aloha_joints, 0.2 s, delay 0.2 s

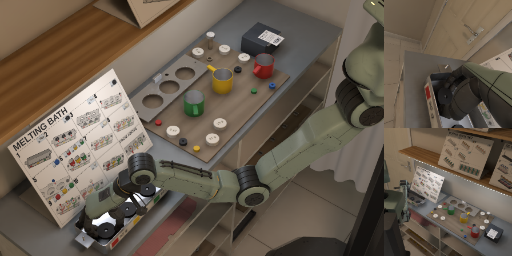R joints -12 37 84 -1 -84 1, 772 168 25, 0 0 -100, 98 18 0, 46, tips 19 21 149, 31 86 150, 8 87 150, -14 52 67. Torso joints 564. Base. Camera 479 1080 1422, 3 -69 -72, -100 -4 0
[-0.216, 0.654, 1.465, -0.020, -1.473, 0.025, 0.40, 0.019, 0.021, 0.149, 0.031, 0.086, 0.150, 0.008, 0.087, 0.150, -0.014, 0.052, 0.067, 0.564, 0.000, 0.000, 0.000]

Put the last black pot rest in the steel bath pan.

[-0.216, 0.656, 1.467, -0.020, -1.477, 0.025, 0.41, 0.019, 0.020, 0.148, 0.031, 0.087, 0.150, 0.008, 0.088, 0.150, -0.014, 0.052, 0.067, 0.564, 0.000, 0.000, 0.000]
